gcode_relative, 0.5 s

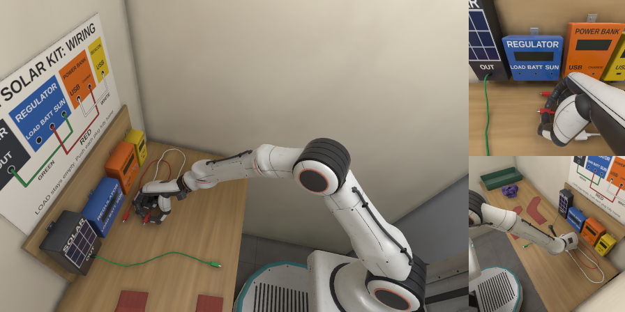R 773 -129 18, 18 53 -83, 96 -27 3, 1, tips 25 49 155, 26 80 157, 9 63 95, -14 59 85, -30 57 77. Camera 530 238 892, -2 -66 -75, -97 -15 16

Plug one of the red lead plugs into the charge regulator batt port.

G91 G1 X-1.0 Y2.3 Z33.0 A5.7 B2.4 C-8.9 S0.0
M100 (thumb) 0.0 1.9 -0.9
M100 (index) 0.5 -1.7 -0.6
M100 (little) -0.6 1.1 -1.0
